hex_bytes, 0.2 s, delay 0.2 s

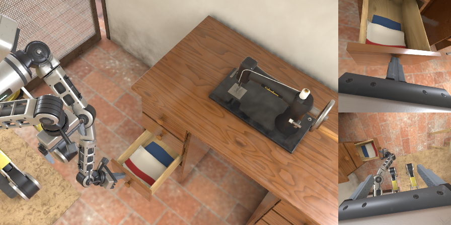R -260 978 449, 0 100 0, -63 0 -77, 110. L -148 1626 594, 69 65 31, 57 -23 -79, 0. Camera 2006, 4 86 50, 100 -5 0

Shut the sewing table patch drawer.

80080080080080080000092A79692C800800800FFF
